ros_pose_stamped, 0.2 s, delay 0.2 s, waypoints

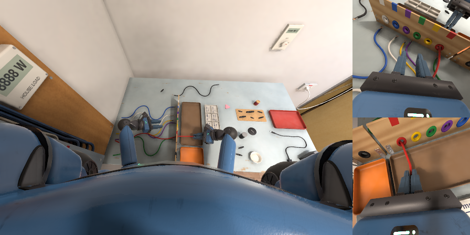R 356 -112 41, 11 74 -67, 99 -14 0, 7. L 422 133 69, 32 -78 -54, -93 -38 0, 28. Base. Camera 95 4 798, 47 2 -88, 5 -100 0
right_pose: {position: {x: 0.3561, y: -0.1123, z: 0.0406}, orientation: {x: -0.690, y: -0.597, z: -0.310, w: 0.268}}
right_gripper: {position: 0.0073}
left_pose: {position: {x: 0.4220, y: 0.1333, z: 0.0694}, orientation: {x: 0.730, y: -0.489, z: 0.396, w: 0.267}}
left_gripper: {position: 0.0280}
base: {forward: 0.0000, left: 0.0000, turn_left: 0.000}

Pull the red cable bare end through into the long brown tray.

right_pose: {position: {x: 0.3550, y: -0.1303, z: 0.0366}, orientation: {x: -0.696, y: -0.596, z: -0.304, w: 0.262}}
right_gripper: {position: 0.0000}
left_pose: {position: {x: 0.4508, y: 0.1589, z: 0.0614}, orientation: {x: 0.736, y: -0.491, z: 0.390, w: 0.256}}
base: {forward: -0.0001, left: -0.0002, turn_left: 0.000}
